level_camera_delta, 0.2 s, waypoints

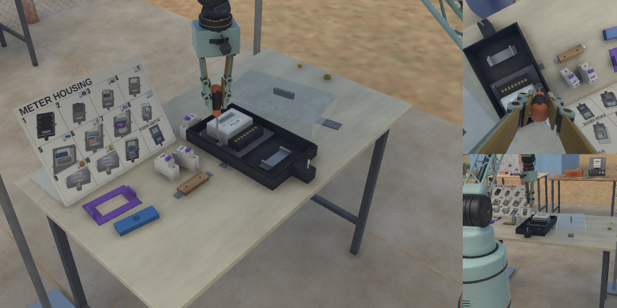R -41 774 1229, 0 100 0, -97 0 -24, 31. Camera 966, 0 62 78, 100 0 0

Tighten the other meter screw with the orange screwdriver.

R500500498500389500492
